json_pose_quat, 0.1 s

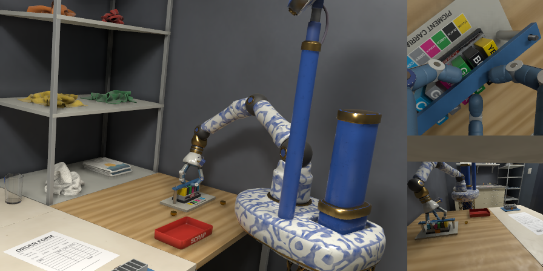R 606 60 82, -11 33 -94, 67 72 17, 35, tips 0 -25 132, 22 13 132, -21 13 132. Base. Camera -920 1199 687, 77 -61 -19, -60 -79 10
{"arm": {"position": [0.606, 0.060, 0.082], "rotation": [0.112, -0.350, -0.920, -0.135], "gripper": 0.035, "thumb": [0.000, -0.025, 0.132], "index": [0.022, 0.013, 0.132], "middle": [-0.021, 0.013, 0.132]}, "base": [0.000, 0.000, 0.000]}

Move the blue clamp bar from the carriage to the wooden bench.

{"arm": {"position": [0.606, 0.060, 0.080], "rotation": [0.113, -0.350, -0.920, -0.135], "gripper": 0.033, "thumb": [0.000, -0.023, 0.132], "index": [0.020, 0.011, 0.132], "middle": [-0.021, 0.011, 0.132]}}
